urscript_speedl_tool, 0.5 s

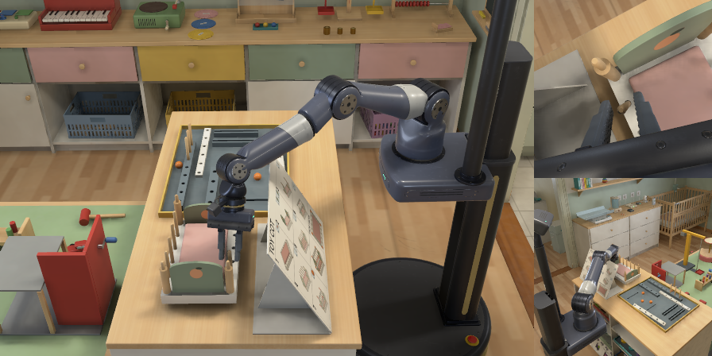R -118 1078 1178, -7 91 -42, -98 1 18, 30. Base. Camera 1196, -1 58 81, 100 2 0

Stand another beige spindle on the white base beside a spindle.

speedl(in_tool([-0.051, 0.054, -0.146, -0.12, -0.02, 0.27]), a=5)
rq_move(186)
set_base([0.000, 0.000, 0.000])
